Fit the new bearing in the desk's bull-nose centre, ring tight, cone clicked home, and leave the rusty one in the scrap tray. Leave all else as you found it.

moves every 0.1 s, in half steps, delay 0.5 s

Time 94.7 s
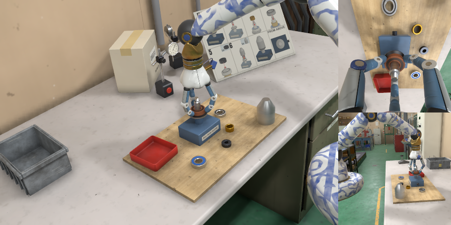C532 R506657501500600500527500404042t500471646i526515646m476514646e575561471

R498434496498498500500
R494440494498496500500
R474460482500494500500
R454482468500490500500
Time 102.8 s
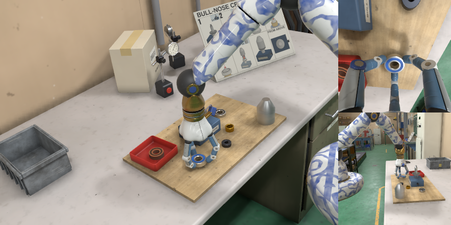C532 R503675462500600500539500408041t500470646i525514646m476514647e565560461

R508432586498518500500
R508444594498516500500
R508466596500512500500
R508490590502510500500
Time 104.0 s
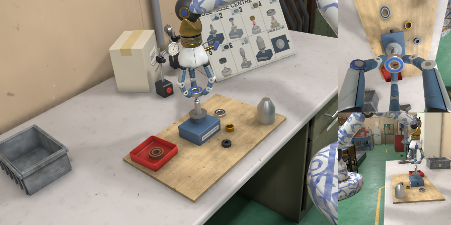C532 R506641500500600500512500401041t500470646i525514646m476514647e578556467

R500504500
R500512500
R500522500
R500530500
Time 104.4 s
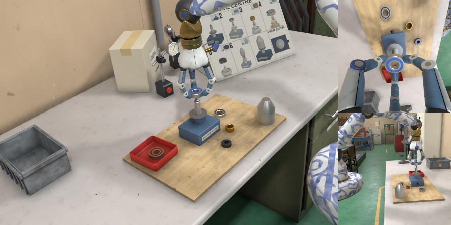C532 R506642501500600500512500401041t500471646i525514646m476514647e577556467

R500536500
R500540500
R500540500
R500534500
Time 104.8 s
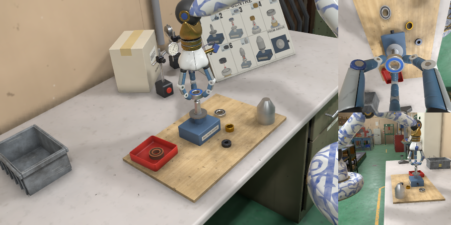C532 R506643501500600500511500401041t500471646i525514646m476514647e577556468

R500524500i485493494m514492494
R500516500
R500508500
hold
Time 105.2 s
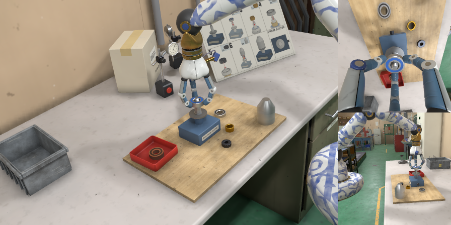C532 R506651501500600500512500401041t500471646i525514646m476514647e576559469

hold
Rt500508497i489494496m511494496
Rt500503499i496498499m504498499
Rt500499500i501500500m499500500
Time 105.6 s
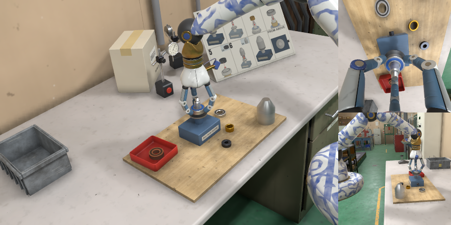C532 R506657501500600500512500401041t500471646i524515646m476514647e574561471

R500498500t500499500i501501500m499501500
R500488500t500498500i501501500m499501500
R500472500t500498500i502501500m498501500
R502454500t500495500i505502500m494503500
R502442500t500495500i505502500
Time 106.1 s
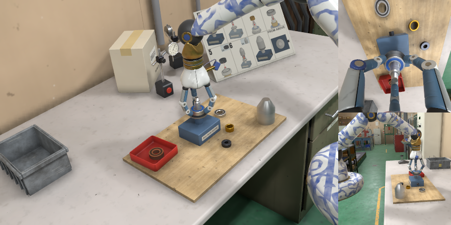C532 R506657501500600500512500401043t500470646i525515647m475515647e574561471

R508438500t500496500i504502500
R518442500500498500500
R548460500500494498500m499501499
R578484500498492498500i501500500
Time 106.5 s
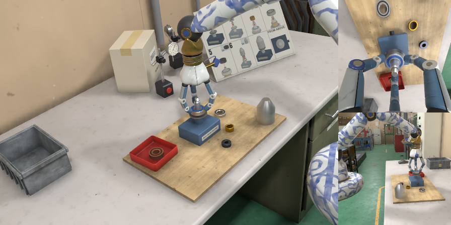C532 R506653501500600500512500401048t500468647i527517647m473516647e575560470

R586522502498490500500
R576556502500490500500
R556580502500490498500
R540592502500488498500
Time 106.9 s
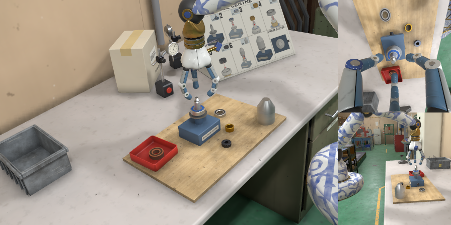C532 R509641501499600501513501401058t500463647i532519647m468518647e579554467

R524592502500490500500
R514584500500492500500
R506560498
R500536500
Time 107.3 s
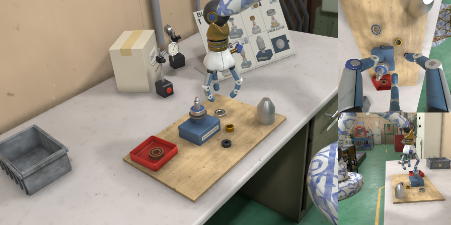C532 R526648501499600500520500402059t500463647i532519647m468519646e590548464

R500516500502498500500
hold
R500500500500500500500
hold
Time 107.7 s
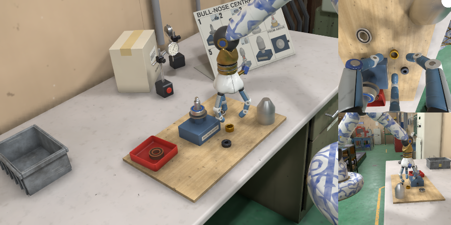C532 R531667501500600499527499404059t500463647i532519647m468519646e588553471

Rt500503500i497498500m502499500
R500508500t500505500i495497500m504497500
R500520498t500505500
R498530498t500505500i495497500m504498500
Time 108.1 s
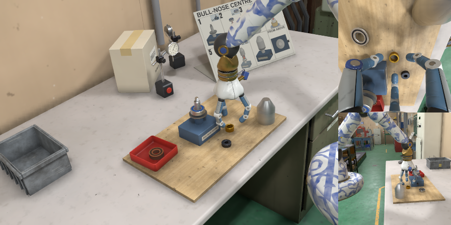C532 R531670501500600500528500404059t500463647i532519647m468519646e587555472

R498532500t500504500i496498500m504498500
R500528500m504498500
R500520500t500504499i495497498m504497499
Rt500501500i499500500m501499500
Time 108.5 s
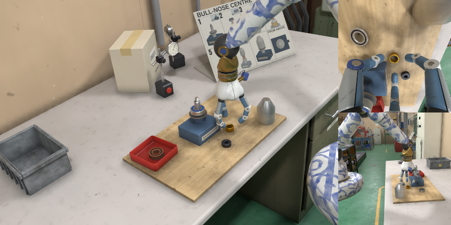C532 R531672501500600500528500404052t500466647i529517647m470517646e587555473

hold
R500500500
hold
Rt500502500i498498500m501499500
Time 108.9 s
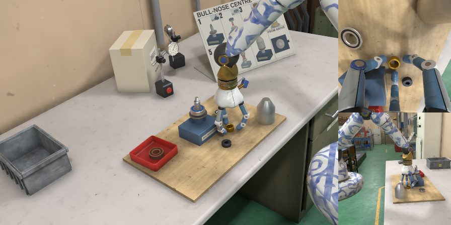C532 R531678501500600500528500404042t500471647i525514647m475515646e584559475

Rt500505500i496497500m503498500
hold
Rt500505500i495497500m503498500
Rt500505500i495497500m503498500
Rt500505500i495497500m503498500
Rt500499500i495497500m503498501
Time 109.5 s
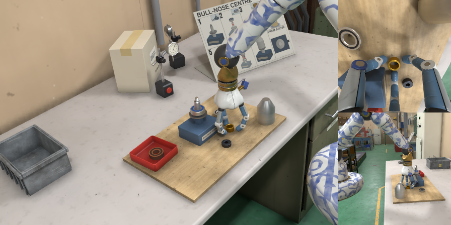C532 R531679501500600500528500404039t500473646i523514647m476514646e584559475

Ri499499500m504498501
Ri499500499m504498500
Rt500504499i494497497m504498498
Rt500509497i489494495m508496495
